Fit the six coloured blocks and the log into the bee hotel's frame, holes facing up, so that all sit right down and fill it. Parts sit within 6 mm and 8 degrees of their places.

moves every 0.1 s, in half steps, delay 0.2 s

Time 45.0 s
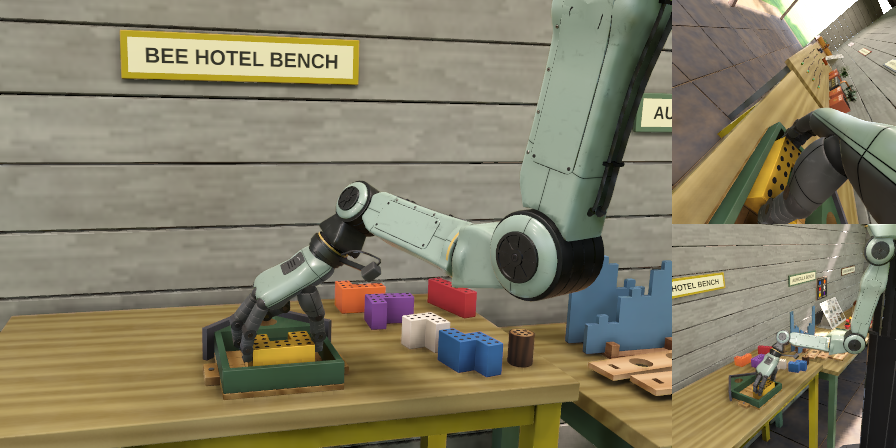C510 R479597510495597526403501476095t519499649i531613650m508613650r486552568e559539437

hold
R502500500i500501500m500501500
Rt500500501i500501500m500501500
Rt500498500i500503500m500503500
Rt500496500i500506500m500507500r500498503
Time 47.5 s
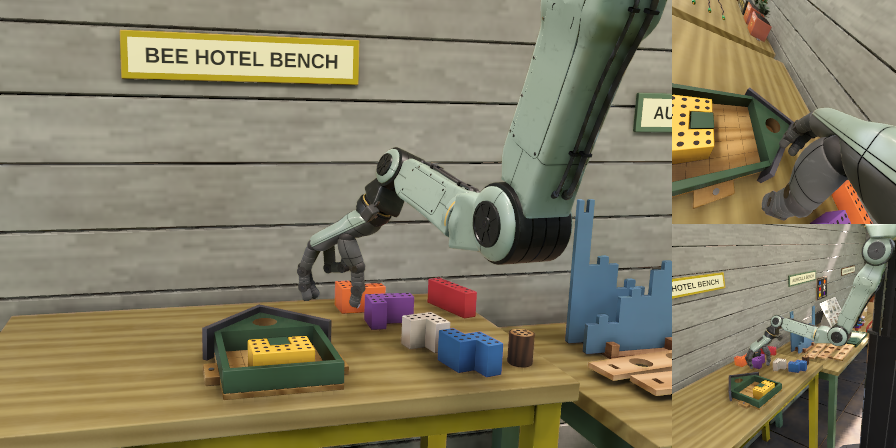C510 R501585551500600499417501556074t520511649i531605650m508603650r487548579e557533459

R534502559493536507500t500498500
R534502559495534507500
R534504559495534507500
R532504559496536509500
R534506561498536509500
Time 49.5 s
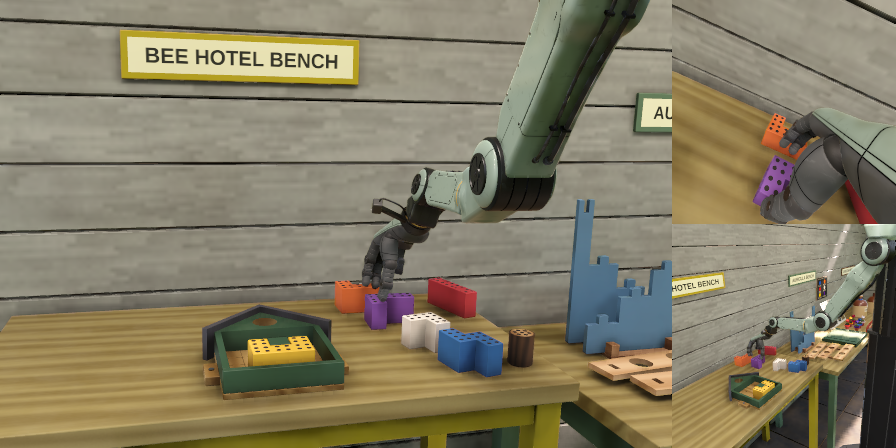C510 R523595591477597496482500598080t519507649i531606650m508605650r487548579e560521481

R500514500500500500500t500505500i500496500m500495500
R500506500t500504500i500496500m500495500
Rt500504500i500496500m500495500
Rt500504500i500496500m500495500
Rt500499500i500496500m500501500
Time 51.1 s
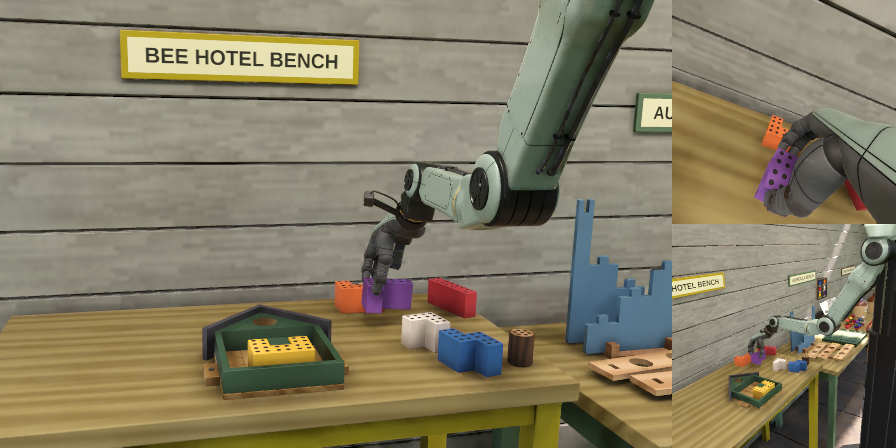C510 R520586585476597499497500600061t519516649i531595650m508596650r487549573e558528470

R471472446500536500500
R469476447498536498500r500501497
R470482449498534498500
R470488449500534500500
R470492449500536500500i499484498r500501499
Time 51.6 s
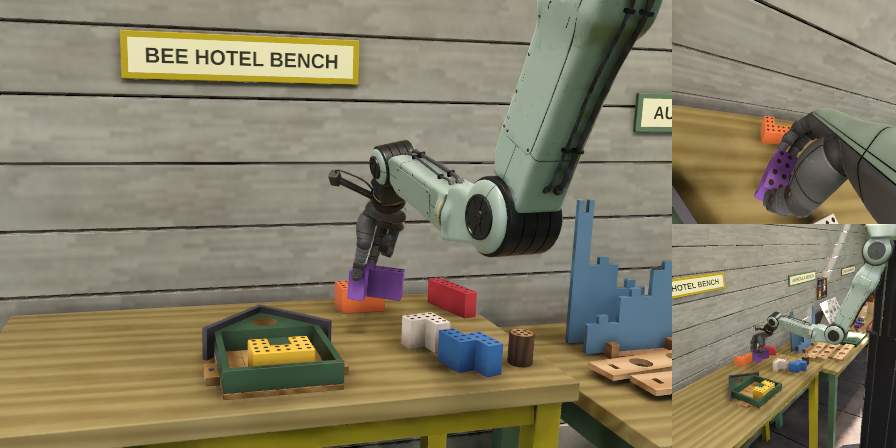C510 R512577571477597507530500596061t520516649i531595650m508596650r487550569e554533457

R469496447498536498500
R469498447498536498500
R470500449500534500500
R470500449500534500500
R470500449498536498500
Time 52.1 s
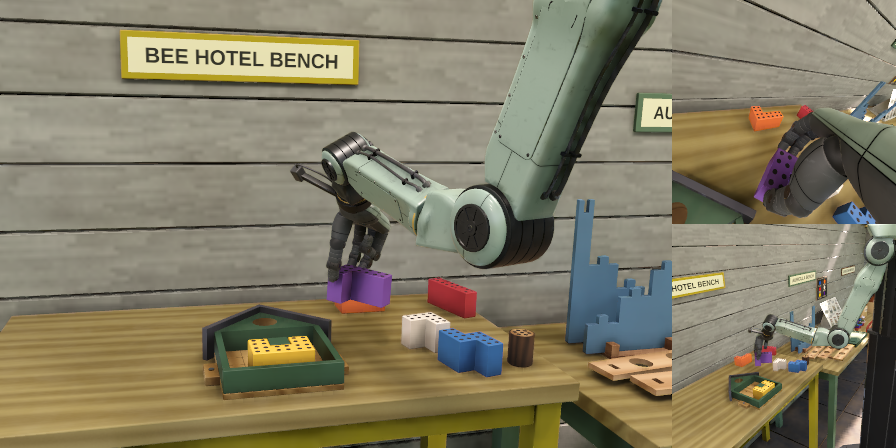C510 R504575557481597515560500580061t520516649i531595650m508596650r487551568e548534451

R470500449498536498500
R469504447498534498500
R467504447498534500500
R468502449498536500500
R470504449498536498500
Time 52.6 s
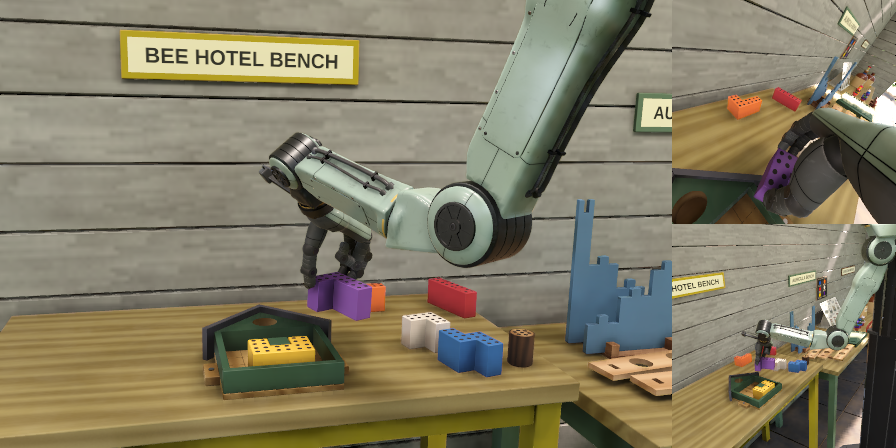C510 R496576542487597521584500555061t520516649i531595650m508596650r487551568e540532450

R470506451498532498500
R475508456498528498500
R482510469498522500500
R491514485498510500500
R498512498
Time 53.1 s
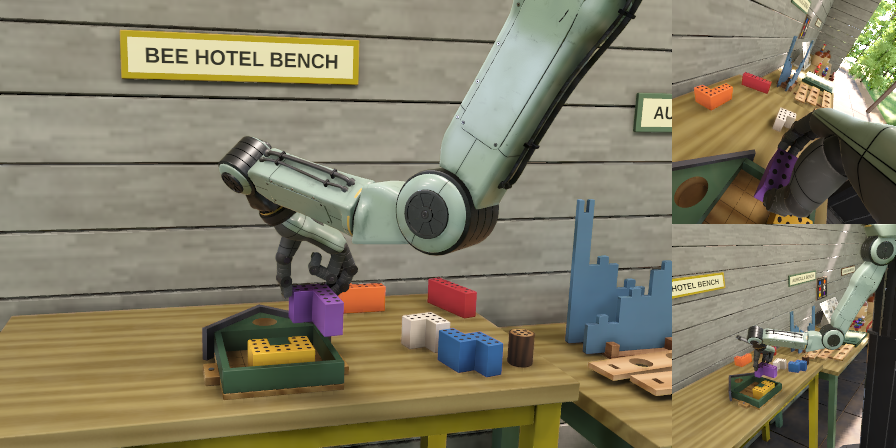C510 R489578530494597524596500527061t520516649i531595650m508596650r487551568e531529451

hold
R500500500
hold
hold
R500500500494500499500
R502502500487500498500
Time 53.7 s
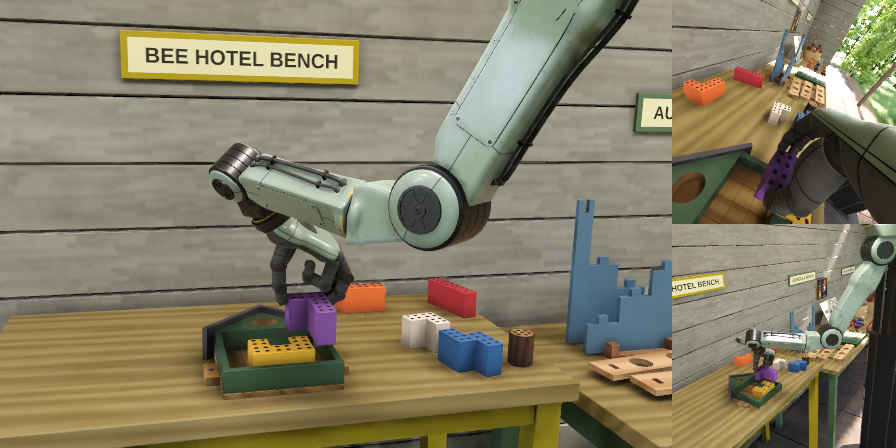C510 R488580529494597523597500525061t520516649i531595650m508596650r487551568e531529451

R502506502
R500508502498502498500
R500508500
R500510498500500500500
R497514496
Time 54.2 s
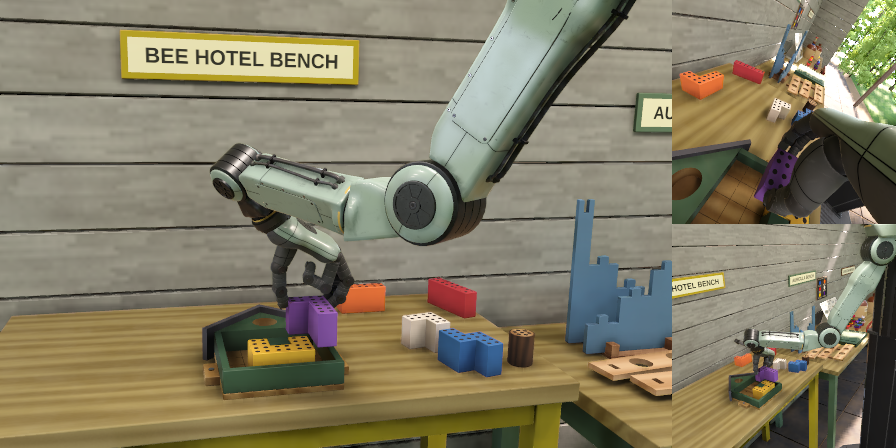C510 R488582529495598518597500524061t520516649i531595650m508596650r487551568e529527454

R493518495
R495520497
R498522498
R500526498
R500530498
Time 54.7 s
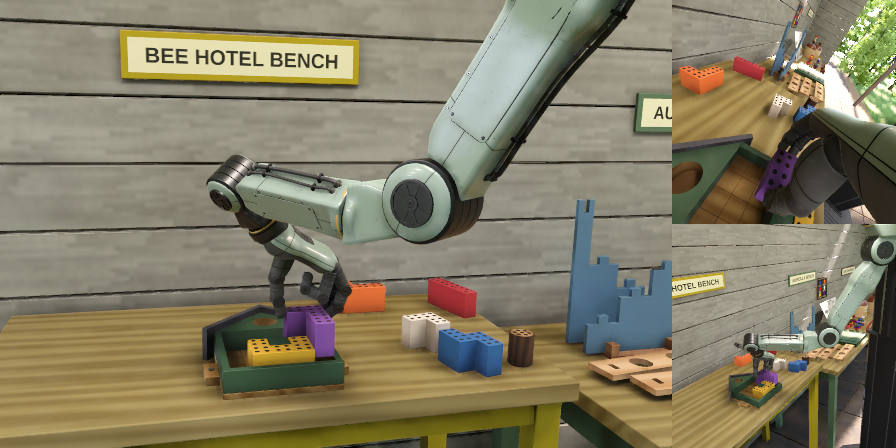C510 R487587528495598518597500524061t520516649i531595650m508596650r487551568e529527454

R504532497
R506530497t501523497i499488499m499488498
R506520497t500508500i500496500m500496500
R502508500t500499500i500501500m500501500
hold
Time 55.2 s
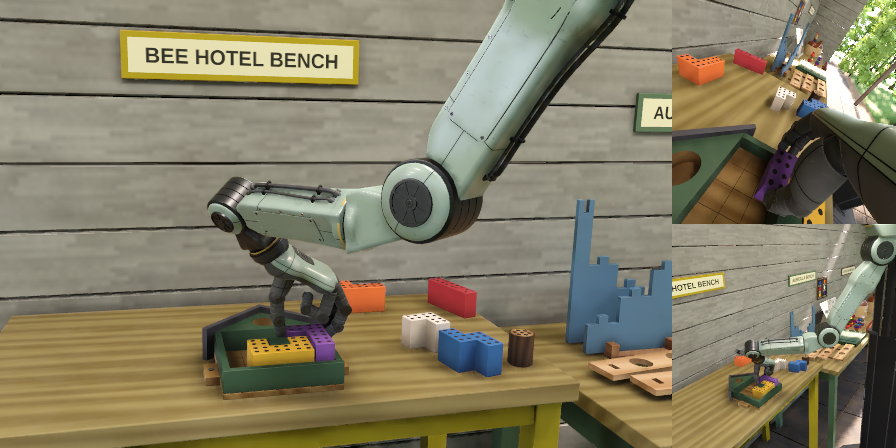C510 R488595528495598518597500524061t520516649i531596650m508596650r487551568e529527454

R500500498i500501500
Rt500500499i500501500m500501500
Rt500498500i500503500m500503500
Rt500494500i500507500m500507500r500499503
Rt499493500m500507500r500498507
Rt499496500m500504500r500497508
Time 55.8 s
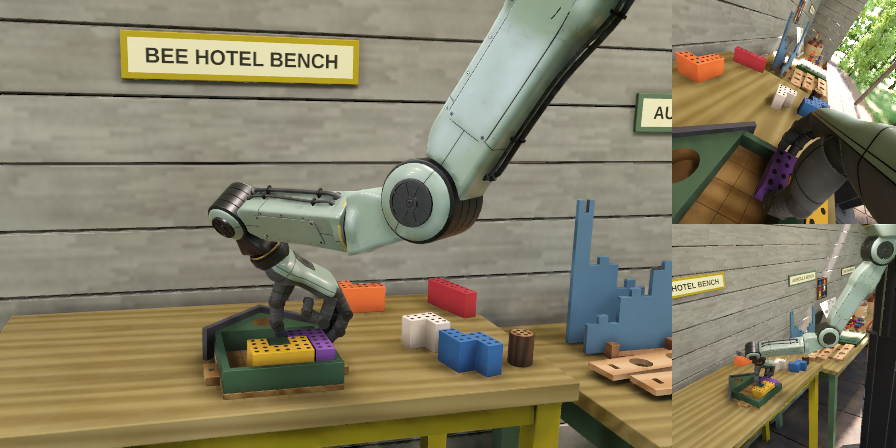C510 R488596528495598518597500524068t520512649i531599650m508599650r487551568e529527454

R502496502t500499500i499501500r500498508
R505474503t500499500i499502500m500501500
R511452506502500502500r500500503
R538446519509496502500i500501500r500500502
R566456534515494503500
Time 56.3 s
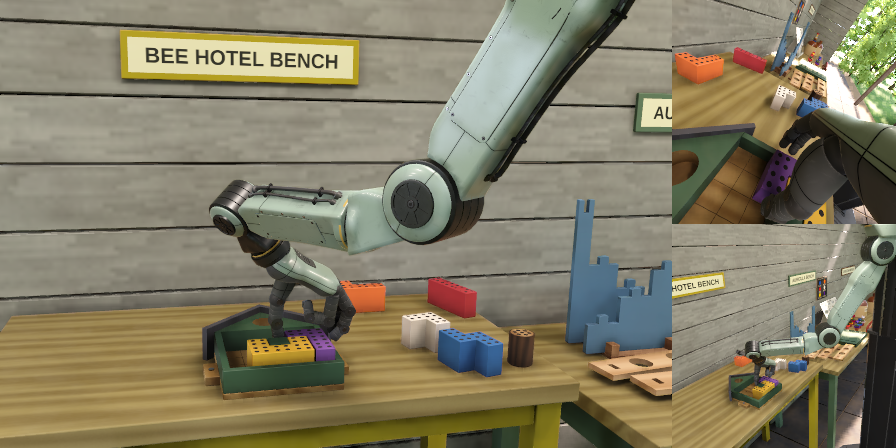C510 R489592528495598518597500524079t520507649i530605650m508605650r487548578e530528453

R586476543519492504500
R595492549522492506500
R599502550523492506500
R597504550523492506500
R597504548523492506500
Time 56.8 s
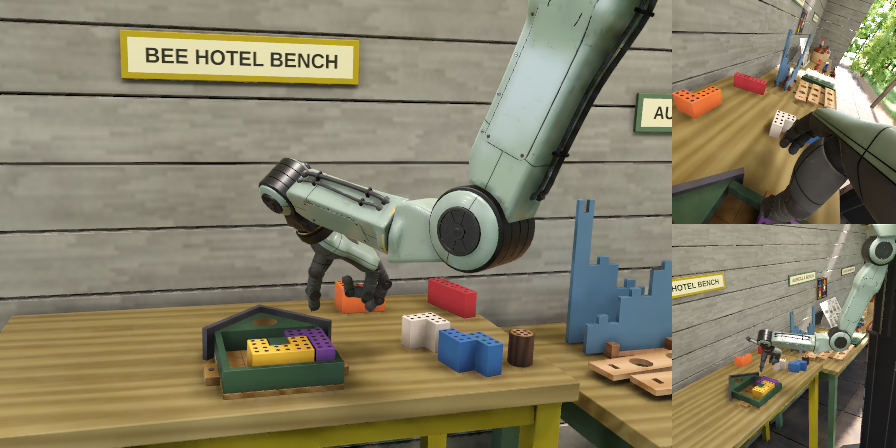C510 R509584539489594532595501531080t520506649i531606650m508605650r487548580e549536444

R599506548524492508500
R597514548524490508500
R593520547522492508500
R572524535517494505500
R547526521513496504500
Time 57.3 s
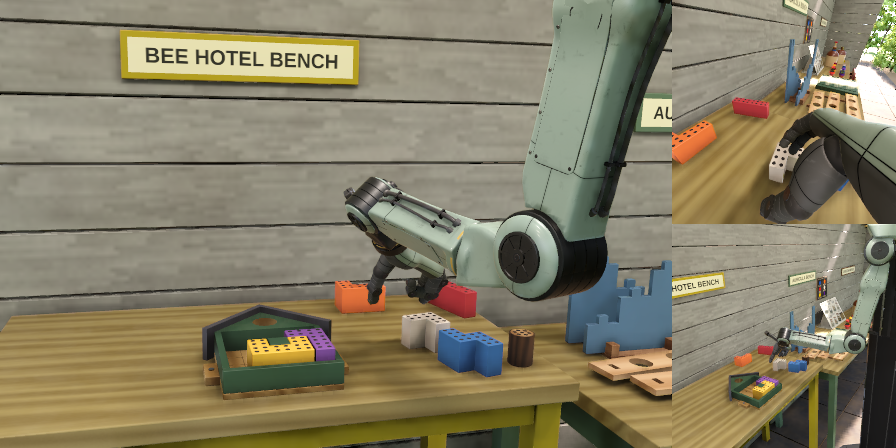C510 R535586554478584549592501540080t520506649i531606650m508605650r487548580e563540434

R522518510
hold
hold
hold
hold
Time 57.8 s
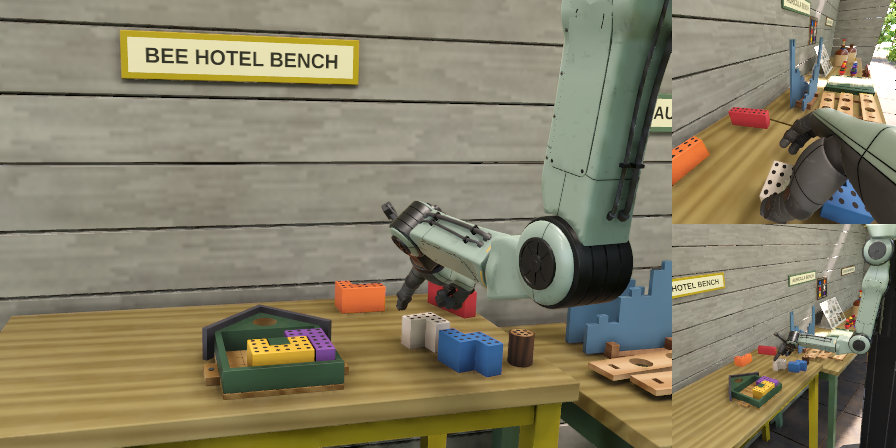C510 R544590558475580554591500542080t520506649i531606650m508605650r487548580e565540432

R500498502
Re500510500
Re500518500
Re500522498
Re500526500
Re500532500
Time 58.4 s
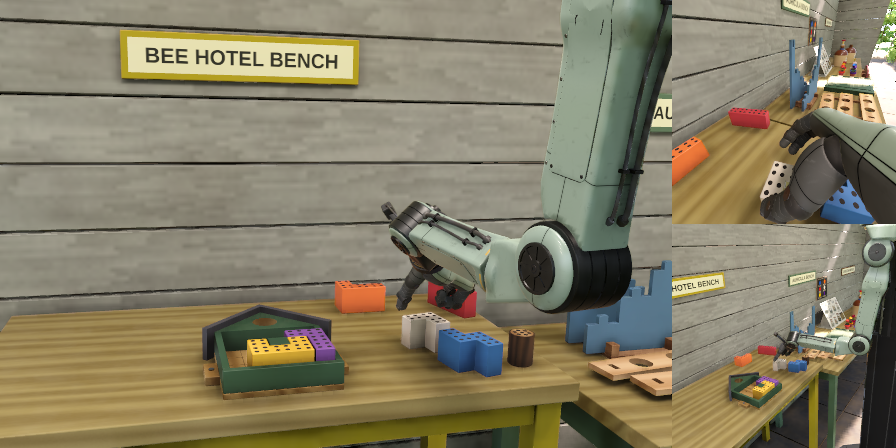C510 R544590558475580554591500542080t520506649i531606650m508605650r487548580e565544432

R500498500e500536500
Re500538502
Re498540502
Re499540504
Re499540504
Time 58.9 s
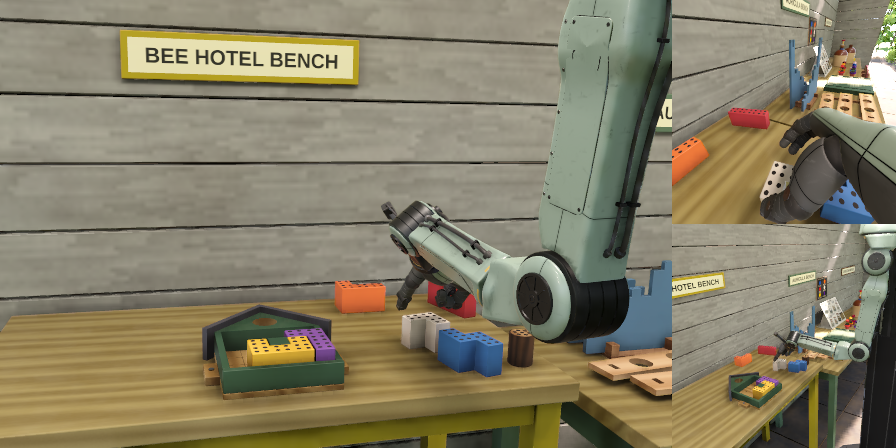C510 R544590558475580554591500542080t520506649i531606650m508605650r487548580e565554432

Re497540505
Re497538507
Re497534507
R500502500e497528505
Re497524505
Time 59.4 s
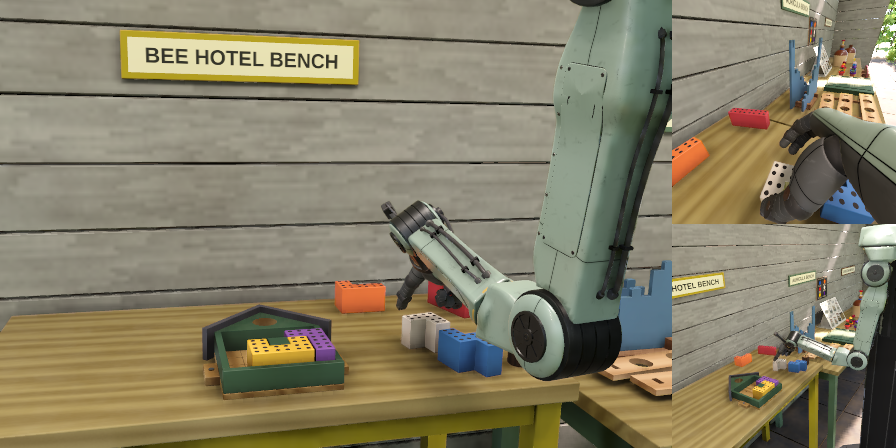C510 R544590558475580555591500542080t520506649i531606650m508605650r487548580e565563433

Re499520504
hold
Re498508502
hold
hold
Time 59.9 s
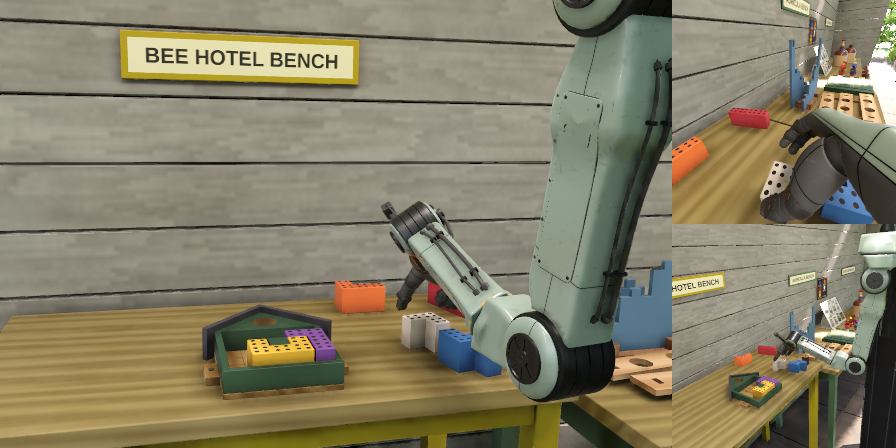C510 R544590558475580554591500542080t520506649i531606650m508605650r487548580e564569435

hold
hold
R500524498
R500546498t500502500i500499500m500498500
R500546500t500505500i500495500m500495500
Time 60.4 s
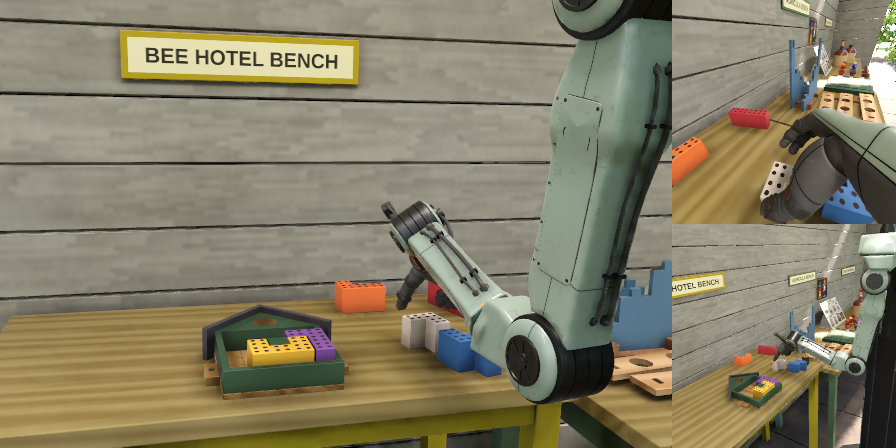C510 R544592558475580554591500542080t520506649i531606650m508605650r487548580e564569434

R500534500
R502520498t500505500i500495500m500495500
R500510500t500504500i500495500m500495500
R500504500t500504500i500495500m500495500
Rt500504500i500495500m500495500
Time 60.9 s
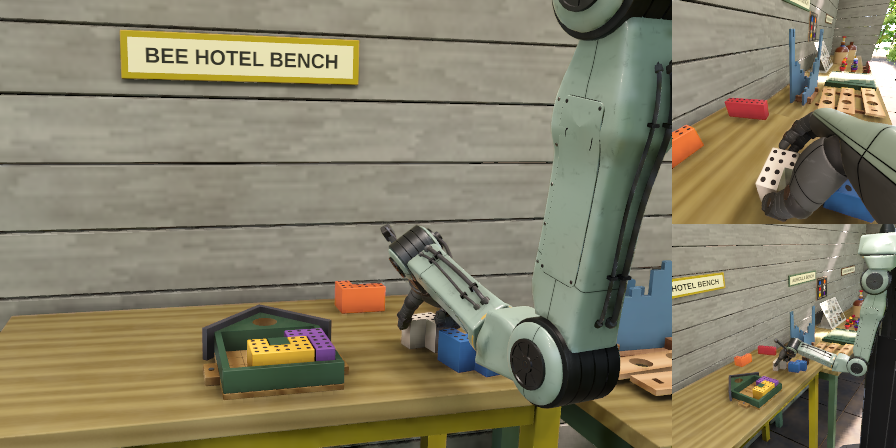C510 R544600558475580554591500542068t520512649i530599650m508599650r487548580e565569433

Rt499500500i500495500m500499500
Rt500505500i500498500m500497499
Rt501517498i500493499m500492498r500501497
Rt502529496i499489499m499487497r500500496
R500494500t502531495i499487498m499486497
R494474499t502531495i499484498m499484497r500500497
R485452495500502500500m500483496r500500497
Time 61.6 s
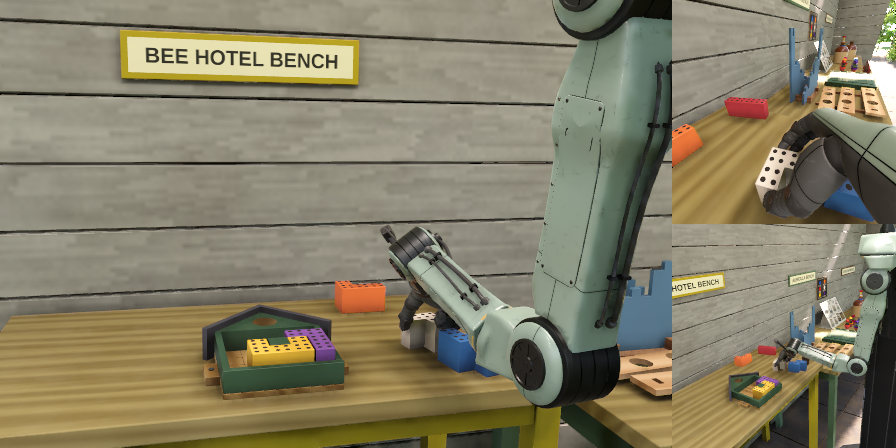C510 R544600558475580554591500542061t520515649i531596650m508596650r487549577e565569433

R461436489r500500497
R437430482500504500500m500484496r500501497
R421438479500506500500r500501497
R410452477500506500500
R403462474500504500500r500501497
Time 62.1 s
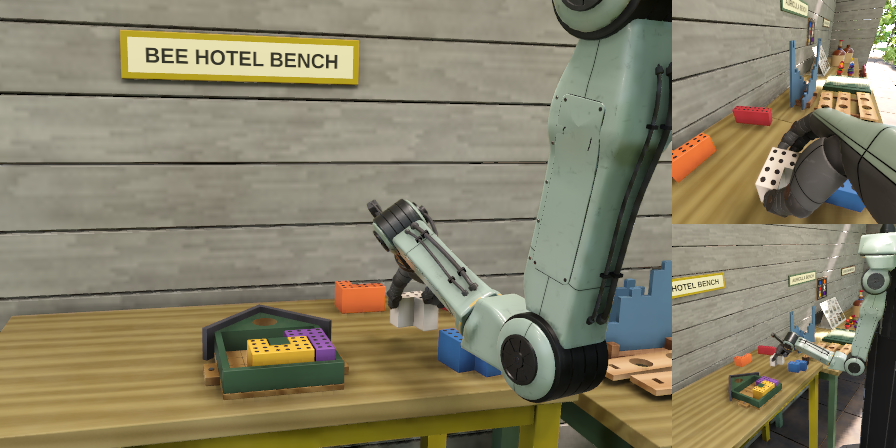C510 R534585555477580555592500539061t519515649i531595650m509595650r487549572e560568438

R401472472500504500500
R399484471500506500500
R397492471498506500500t503531494r500501498
R395496471498504500500
R397498471500504502500
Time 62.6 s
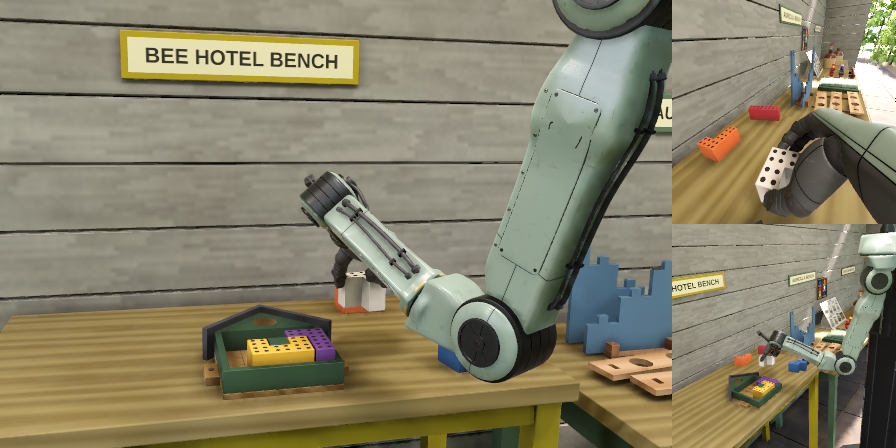C510 R507578548481580557594499533061t519515649i531595650m509595650r487550569e545564445

R399502471500506502500
R399502471498506500500
R399502471498504500500
R401504472498504502500
R412508476498504502500
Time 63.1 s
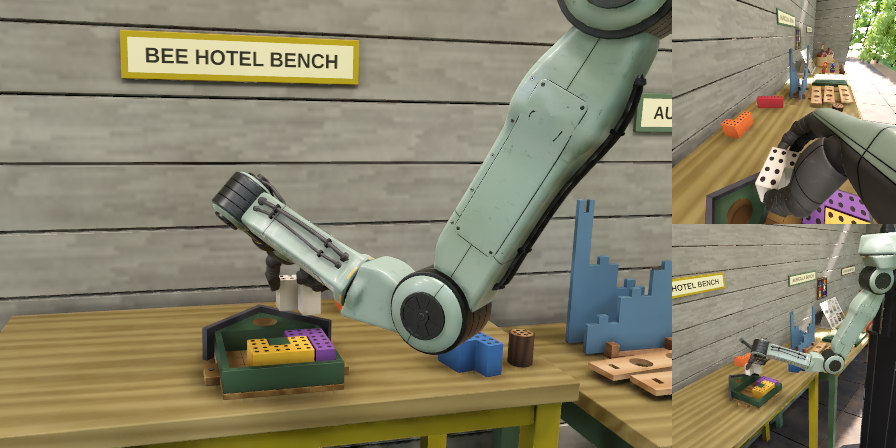C510 R481578541484580558596499528061t520515649i531595650m509595650r486551567e530558449

R429510479500504500500
R463512487
R489512496
R502508502
hold
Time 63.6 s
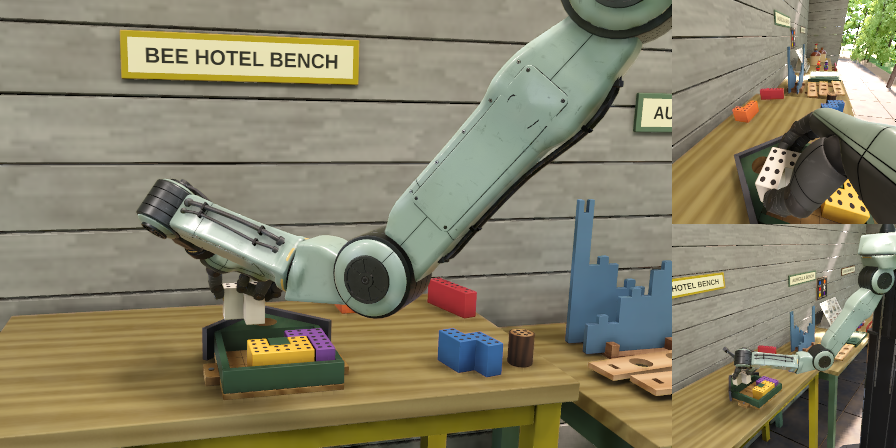C510 R460581535486580559597499524061t520515649i531595650m509595650r486551567e514549451

hold
hold
R500512498498500500500
R502524498
R502526500
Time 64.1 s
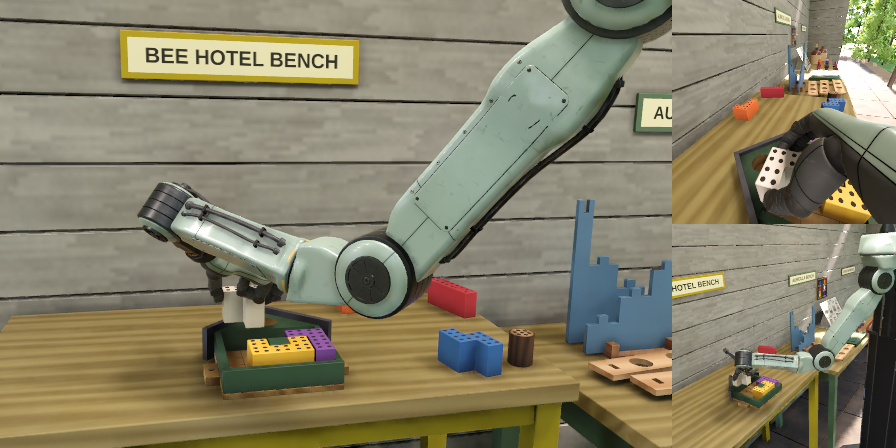C510 R460582535486580558597500524061t520515649i531595650m509595650r486551567e515549451

R502522500
R500520500
R500522500
R500524500
R500530500
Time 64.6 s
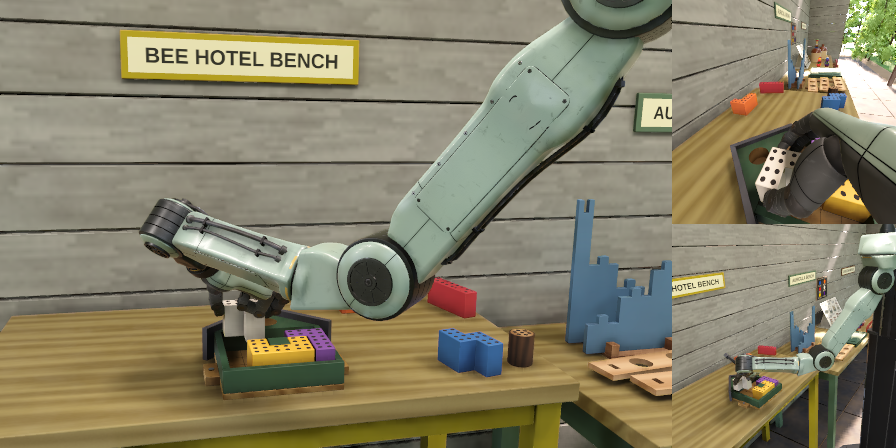C510 R460589535486580558597500524061t520515649i531595650m509595650r486551567e515550450

R496532503
R495530505t502524497i499488499m499488498
R494520503t501508500i500496500m500496500
R498510500t500499500i500501500m500501500
R500508500500500498500
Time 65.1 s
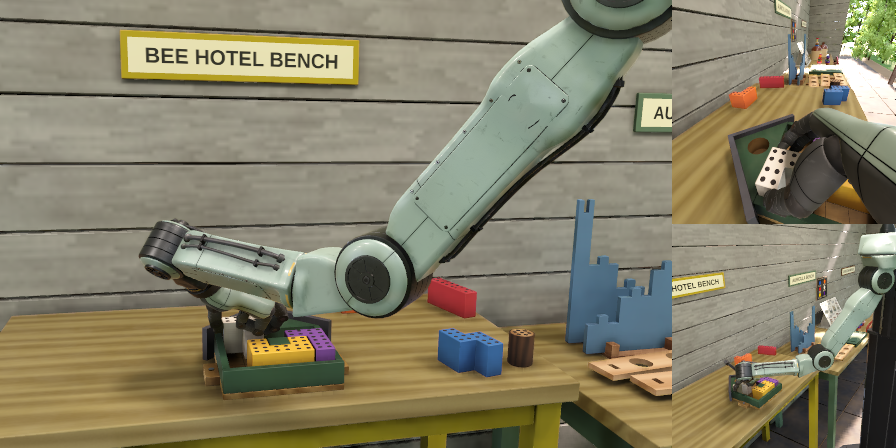C510 R460597536486580558597500524061t520515649i531595650m508595650r486551567e514549451

Rt499499500
Rt499499500i500500499m500500499
Rt499496500i500502500m500502500
Rt498492500i500506500m500506500r500499503
Rt497490500i500508500m500508500r500499506
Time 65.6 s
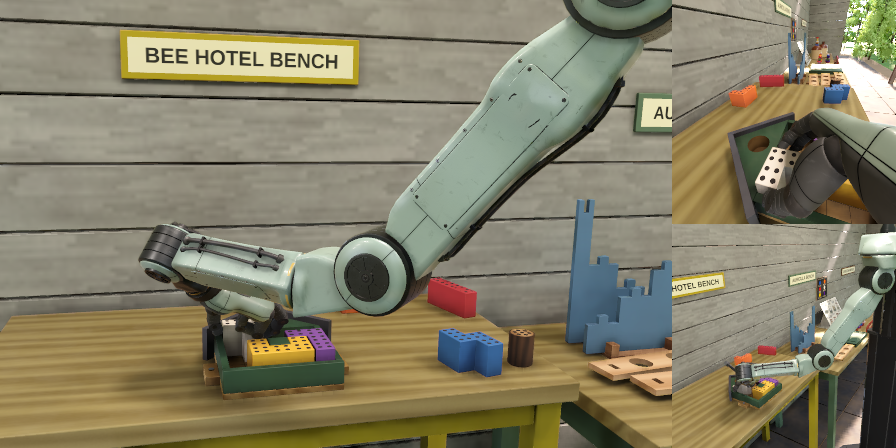C510 R460597536485580558597500524064t521514649i531598650m509598650r486551567e514549451

Rt498493500i500505500m500505500r500499506
R502496502t499497500i500501500r500499507
R509476506t499500500r500499506
R521456514498498500500t499502500i500498500m499498500r500499506
R545450532496496499500t500506500i500495500m499495500
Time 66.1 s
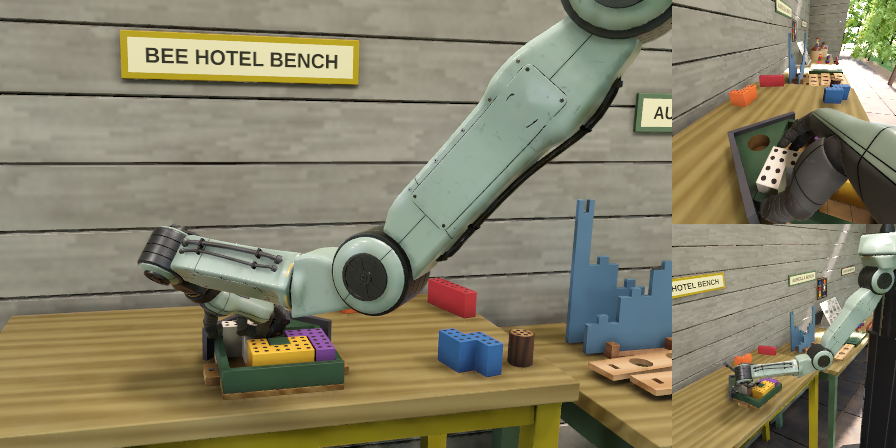C510 R460597536486580558597499524080t519505649i531605650m509605650r487549575e515549451

R566452548493496497500t500509500i500492500m500492500
R578464558491496498500t500511500i500490500m500490500
R583478561491496498500t500511500i500489500m500489500
R585490563493494497500t500510500i500495500m500495500
R584494563493494497500t500503500i500495500m500495500
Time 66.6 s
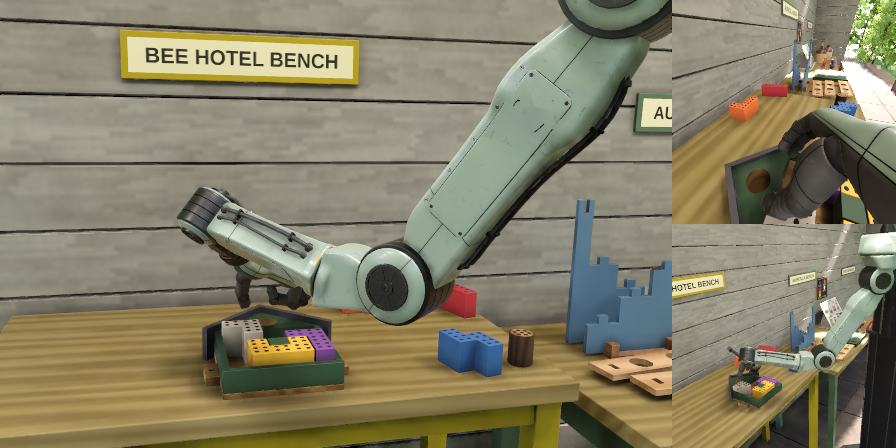C510 R476586548485584552596500528061t519515649i531595650m508595650r487549580e525554456

R585498561493496497500t500502500
R585498563493496497500i500498500m500498500
R585500563493494495500t501507499i499496499m500496499r500500498
R585500563493494495500t500502500i499500500m500500499r500499500
R585498563493496497500
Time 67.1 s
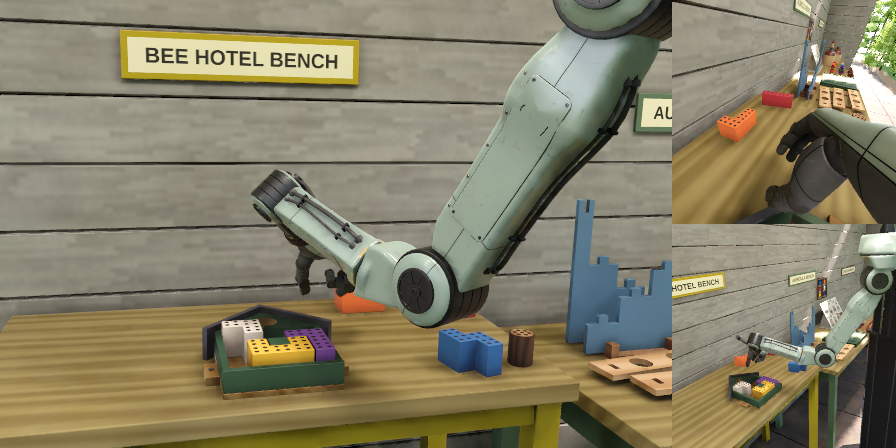C510 R500585565484588544594500533048t519521649i531589650m508589650r487549580e536556463

R585498563493496497500i500502500m500502500r500500501
R585500563493494495500
R585500563493494495500
R585500561493494497500
R583502561493494497500
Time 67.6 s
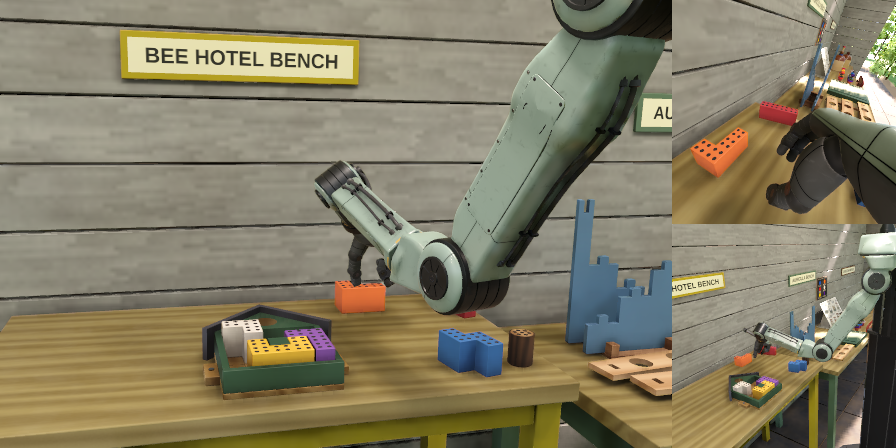C510 R524585582485592536592500539046t519523649i530589650m508589649r487548580e545553472

R584502563493496495500
R584502563493496495500
R585506563493494495500
R585508563493494495500
R583510561493496495500
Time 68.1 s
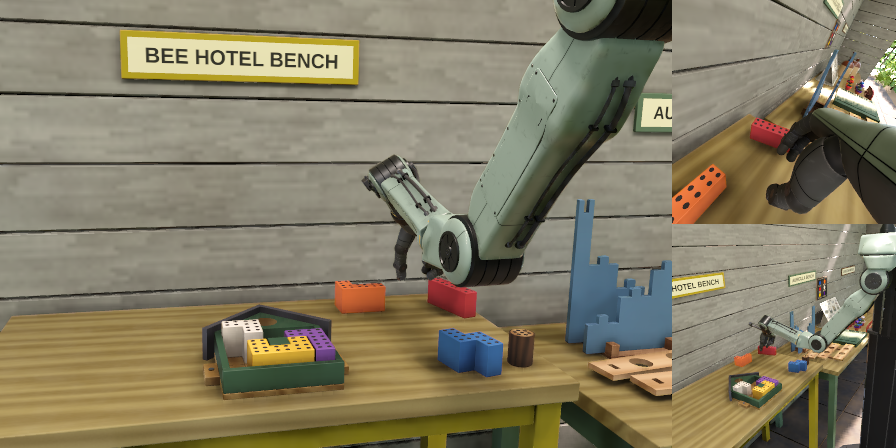C510 R548586599486595528590500544046t519523649i530589650m508589649r487548580e554546486

R576514557495496497500
R560516545497496496500
R538518529497498496500
R517512513
hold
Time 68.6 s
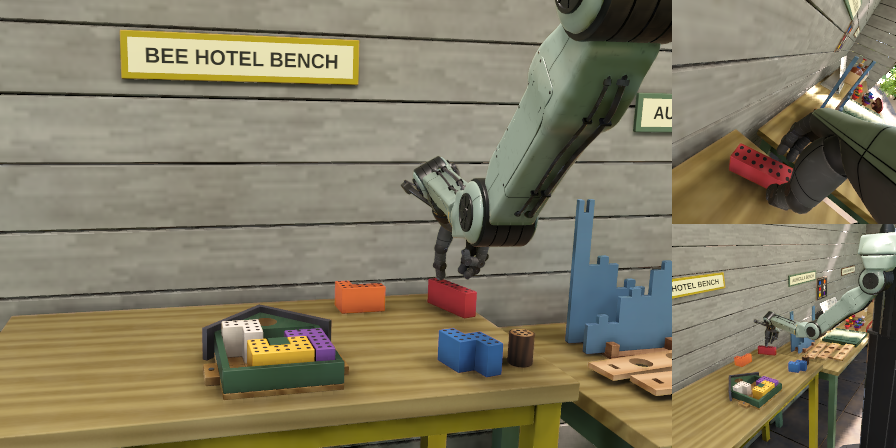C510 R569590614488597521588500548046t519523649i530589650m508589649r487548580e561535499

R498498500
hold
R498502500t500502500m500499501
R498518500500498500500t500506500i500496501m500496501
R498532502
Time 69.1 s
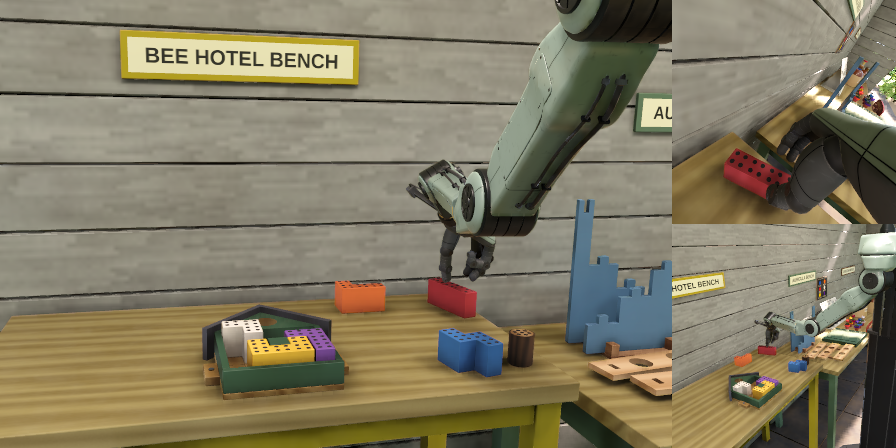C510 R570591615489597521588500548046t519523649i530589650m508589649r487548580e561534499

R500532500t500505500i500496500m500494500
R500522500t500504500i500494500m500494500
R500514500t500504500i500494500m500494500
R500506500t500499500i500495500m500494500
Ri500494500m500499500
